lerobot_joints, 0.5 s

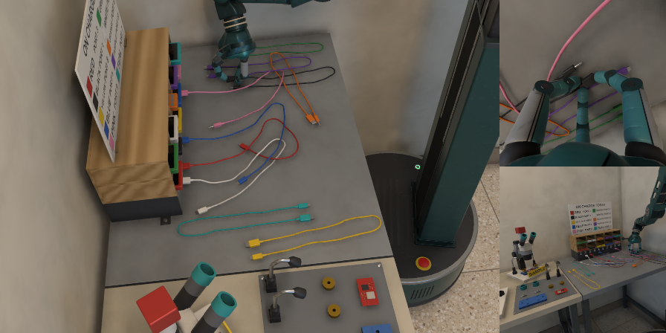R joints 13 30 49 28 -104 38, 509 -42 17, 12 2 -99, 60 -80 6, 22, tips 0 -14 152, 26 15 153, -12 7 152. Torso joints 735. Base. Camera 245 1081 1058, 13 -61 -78, -99 -14 -6
{"j1.pos": 13.2, "j2.pos": 30.5, "j3.pos": 49.0, "j4.pos": 27.7, "j5.pos": -104.4, "j6.pos": 38.5, "grip.pos": 15, "thumb_x.pos": 0.0, "thumb_y.pos": -13.6, "thumb_z.pos": 152.4, "index_x.pos": 25.9, "index_y.pos": 15.0, "index_z.pos": 153.2, "middle_x.pos": -12.0, "middle_y.pos": 6.9, "middle_z.pos": 152.0, "t1.pos": 735.0, "forward.pos": 0.0, "left.pos": 0.0, "turn_left.pos": 0.0}

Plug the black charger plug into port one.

{"j1.pos": 13.8, "j2.pos": 26.9, "j3.pos": 55.5, "j4.pos": 28.3, "j5.pos": -105.1, "j6.pos": 37.8, "grip.pos": 15, "thumb_x.pos": 0.0, "thumb_y.pos": -13.7, "thumb_z.pos": 152.5, "index_x.pos": 27.5, "index_y.pos": 16.2, "index_z.pos": 152.0, "middle_x.pos": -12.2, "middle_y.pos": 7.0, "middle_z.pos": 152.6, "t1.pos": 735.3, "forward.pos": 0.0, "left.pos": 0.0, "turn_left.pos": 0.0}
